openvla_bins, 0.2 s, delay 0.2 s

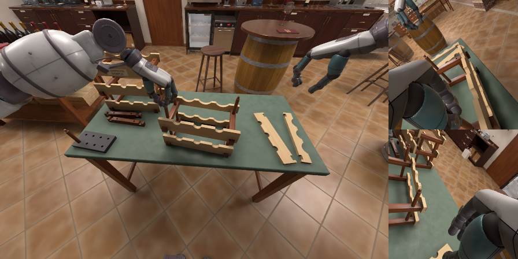R 399 -161 469, 0 64 77, -58 -63 52, 31, tips 21 32 153, 29 83 154, 5 84 155. L -124 -110 541, 3 62 78, -100 -3 6, 1, tips 22 -45 152, 30 -61 153, 6 -71 155. Base. Head 5 50. Camera 592, 0 -64 -77

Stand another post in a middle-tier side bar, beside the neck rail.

128 128 128 128 128 128 67 128 128 128 128 128 128 128 128 128 128 130 131 128 128 128 0 128 128 128 128 128 128 128 128 128 128 128 128 128 128
